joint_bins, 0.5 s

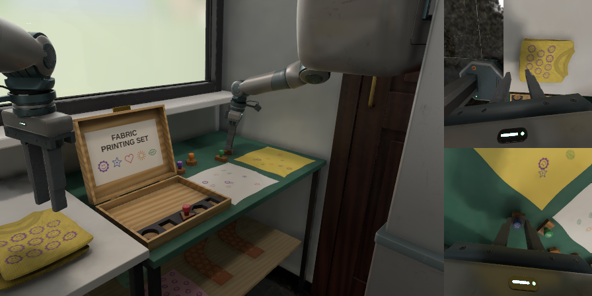R joints 49 28 -52 41 60 -64 -29, 738 -381 39, 15 9 -98, -56 83 0, 36. L joints 41 78 -68 122 68 -73 -29, 407 444 203, 0 0 -100, 96 27 0, 40. Torso joints 856. Base. Camera -194 602 502, 66 -67 -33, -70 -71 3

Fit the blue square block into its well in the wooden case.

129 134 129 141 128 120 136 27 128 128 128 128 128 128 128 79 128 128 128 128
